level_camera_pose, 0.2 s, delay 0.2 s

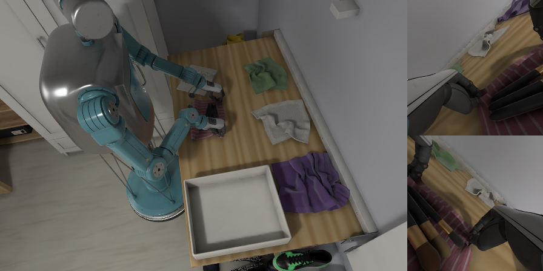R -44 1120 732, 9 100 2, 99 -9 6, 0, tips 16 42 123, 17 54 124, 3 44 124. L -47 1121 936, 10 99 -3, -99 10 -8, 0, tips 14 -47 121, 23 -54 125, 5 -55 125. Base. Camera 1915, -9 84 54, 99 11 0
R489780433509600502599491506000t500500500i500500500m500500500 L488780484510599497401510492000t500500500i500500500m500500500 B500500500

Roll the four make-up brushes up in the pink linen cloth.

R491778433507600505599492507000t503526487i503482492m502492495 L489779484508600497401507490000t505479489i497519490m500511494
